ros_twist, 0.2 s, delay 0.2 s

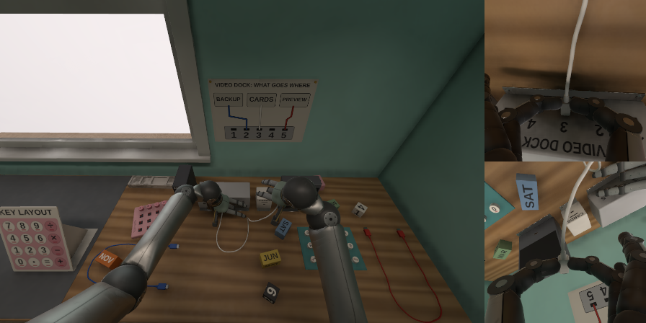R 538 -136 985, 54 -1 -84, 37 90 23, 7, tips 0 -15 128, 23 77 145, 0 10 131, -23 78 145. L 609 86 790, 28 -13 -95, 14 99 -9, 8, tips 0 14 128, 23 -97 134, 0 -11 129, -23 -97 134. Base. Head 0 44. Camera 136 1 1554, 72 0 -70, 0 -100 0

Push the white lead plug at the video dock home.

right_twist: {linear: {x: -0.002, y: 0.001, z: 0.001}, angular: {x: 0.00, y: 0.00, z: 0.00}}
right_gripper: {position: 0.000}
right_thumb: {thumb_x: 0.000, thumb_y: 0.000, thumb_z: 0.000}
right_index: {index_x: 0.000, index_y: 0.000, index_z: 0.000}
right_middle: {middle_x: 0.000, middle_y: 0.000, middle_z: 0.000}
right_ring: {ring_x: 0.000, ring_y: 0.000, ring_z: 0.000}
left_twist: {linear: {x: 0.015, y: -0.002, z: -0.002}, angular: {x: 0.00, y: 0.00, z: 0.00}}
left_gripper: {position: 0.000}
left_thumb: {thumb_x: 0.000, thumb_y: 0.000, thumb_z: 0.000}
left_index: {index_x: 0.000, index_y: 0.017, index_z: 0.009}
left_middle: {middle_x: 0.000, middle_y: 0.000, middle_z: 0.000}
left_ring: {ring_x: 0.000, ring_y: 0.017, ring_z: 0.009}
cmd_vel: {linear: {x: 0.000, y: 0.000}, angular: {z: 0.00}}
head: {pan: 0.00, tilt: 0.00}
